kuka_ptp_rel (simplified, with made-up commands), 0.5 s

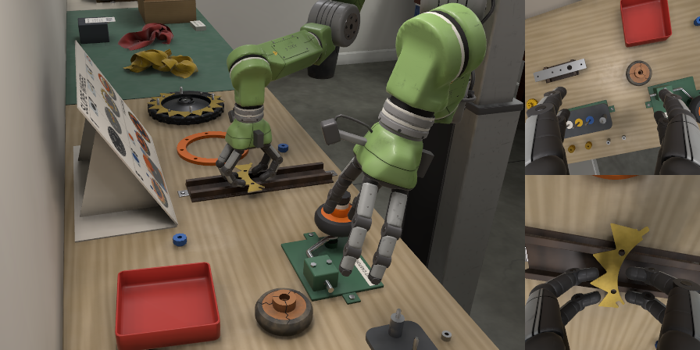R joints -35 -6 32 65 144 110 -12, 401 30 839, 0 0 -100, -98 -20 0, 33, tips 18 -24 131, 18 25 131, -18 25 130, -18 -25 131. L joints 54 12 12 101 136 149 147, 399 528 1030, 32 -1 -95, -26 -96 -8, 126, tips 18 74 147, 18 -74 147, -18 -74 147, -18 74 147. Torso joints 842. Base. Camera 677 1061 1438, -25 -84 -48, -96 28 1

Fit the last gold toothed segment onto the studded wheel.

R: PTP_REL {A1 0.03, A2 0.16, A3 -0.30, A4 -0.22, A5 0.25, A6 -0.48, A7 0.21}
R: GRIP(23.5)
R: SET_thumb({thumb_x 0.0, thumb_y 5.0, thumb_z 0.0})
R: SET_index({index_x 0.0, index_y -5.1, index_z 0.0})
R: SET_middle({middle_x 0.0, middle_y -4.7, middle_z 0.6})
R: SET_ring({ring_x 0.0, ring_y 5.2, ring_z 0.3})
